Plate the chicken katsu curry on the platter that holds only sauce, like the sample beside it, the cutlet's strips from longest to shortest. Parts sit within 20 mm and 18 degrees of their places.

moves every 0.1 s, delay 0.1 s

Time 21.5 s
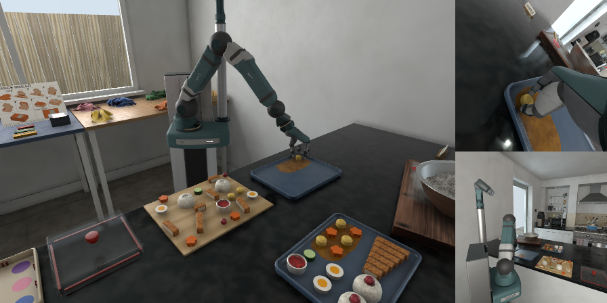C525 R583623506499600498594500465013t514527625i515567625m506544568e498507537

Rt500496500i500502500m500500501
Rt501498500m500500502
Rm500500505
Rt501500500
Rm500500503
R500492500m500500502
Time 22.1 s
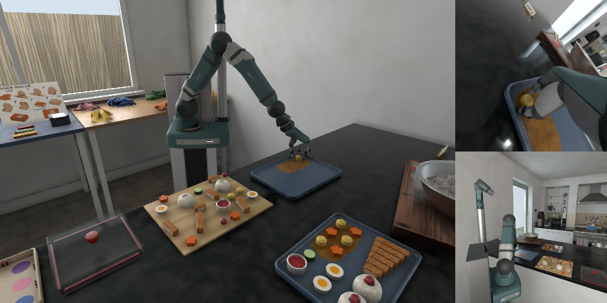C525 R583623506499600498594500465018t515523625i515570625m507543572e498507537

R500480500
R492472492500502500500
R479471476499505500500
R467478461498508501500
R460490452498510501500
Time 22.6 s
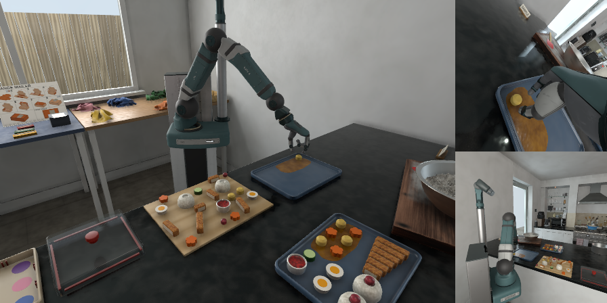C525 R580613501499600497592500462018t515523625i515570625m507543574e491503538

R457498447498511501500
R455501445498512502500
R454500444498512502500
R454500444498512501500
R454501444498512501500
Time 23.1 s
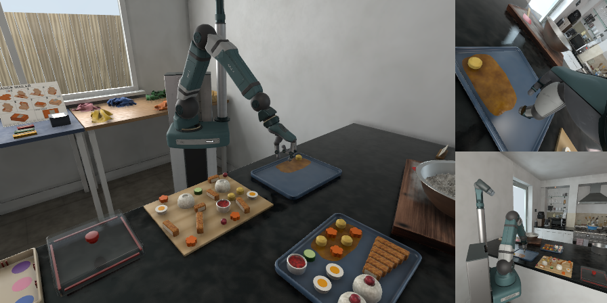C525 R558610476497600495583500444018t515523625i515570625m507543574e481501534

R453501444498512502500
R453501443498512502500
R453501443498511502500
R453501444498511502500
R452501444498511502500
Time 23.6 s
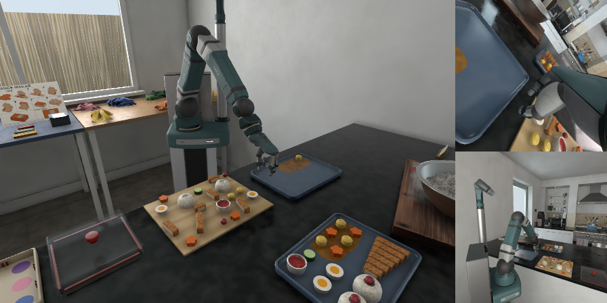C525 R536610448493599493569500428018t515523625i515570625m507543574e477502525

R452501444498510502500
R453501444498510502500
R453501444498509502500
R453501445498508502500
R453501445498508502500
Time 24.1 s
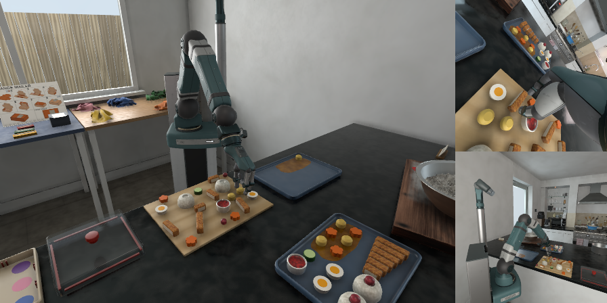C525 R511611417488599492554500416018t515523625i515570625m507543574e471508510

R454501445498508502500
R454501445499507502500
R453501445499506503500
R457501450498505502500
R464501459498504502500
